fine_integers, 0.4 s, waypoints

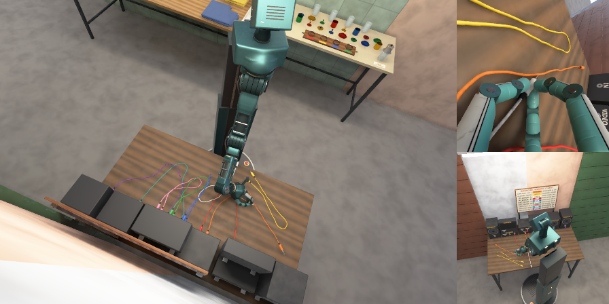R 428 67 19, 43 71 -56, 89 -21 41, 9, tips 0 -14 152, 9 5 151, -12 7 152. Base. Camera 807 -231 1374, -46 12 -88, 6 99 11
42778,6675,1866,-18465,-18114,-13287,851,0,-1366,15223,911,526,15057,-1167,674,15191,0,0,0

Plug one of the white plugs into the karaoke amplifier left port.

42798,6692,2476,-18461,-18111,-13288,0,0,-1094,15047,796,417,15000,-773,427,14996,2,-1,-2
